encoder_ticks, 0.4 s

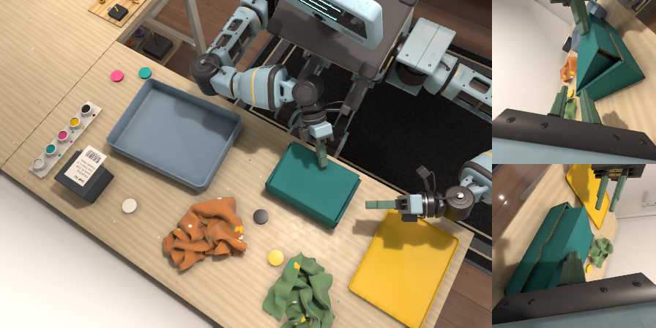R joints 124 4 -74 109 -125 77 -38, 470 165 132, 47 57 -68, 41 54 74, 0. L joints 112 91 -79 111 -18 41 -153, 511 330 125, 48 -85 -23, -34 6 -94, 24. Torso joints 253. Base. Camera 889 240 1124, -28 -24 -93, -54 84 -5
3463,2093,1209,3292,630,2927,1618,0,3321,3084,1153,3316,1842,2515,306,24,253,0,0,2048

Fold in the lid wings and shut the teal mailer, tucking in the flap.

3453,2093,1198,3300,617,2925,1627,0,3324,3079,1160,3295,1841,2534,311,24,253,0,0,2048
